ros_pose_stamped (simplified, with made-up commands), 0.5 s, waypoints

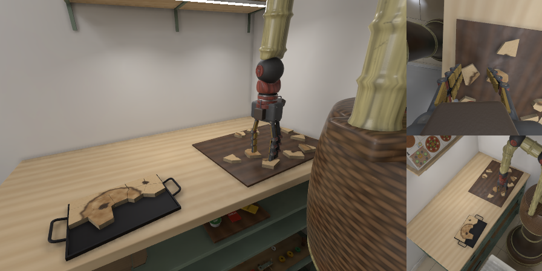R 392 170 70, -1 0 -100, 79 61 0, 67. Base. Camera -232 392 385, 93 -1 -36, -3 -100 -5
pose: {position: {x: 0.3924, y: 0.1696, z: 0.0703}, orientation: {x: -0.443, y: -0.896, z: -0.001, w: 0.003}}
gripper: {position: 0.0673}
base: {forward: 0.0000, left: 0.0000, turn_left: 0.000}

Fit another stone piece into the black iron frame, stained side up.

pose: {position: {x: 0.4026, y: 0.1394, z: 0.0572}, orientation: {x: -0.371, y: -0.929, z: 0.000, w: -0.003}}
base: {forward: 0.0003, left: -0.0002, turn_left: 0.000}
